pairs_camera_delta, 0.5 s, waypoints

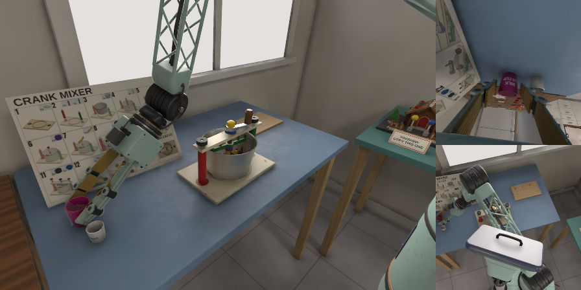R -336 150 595, -59 79 -14, 68 39 -62, 70. Base. Camera 488, 3 -86 -51

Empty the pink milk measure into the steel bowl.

position x=+1 y=-20 z=-12 rotation rx=+0.6 ry=-0.1 rz=-0.5 | base forward=+0 left=+0 turn_left=+0.0
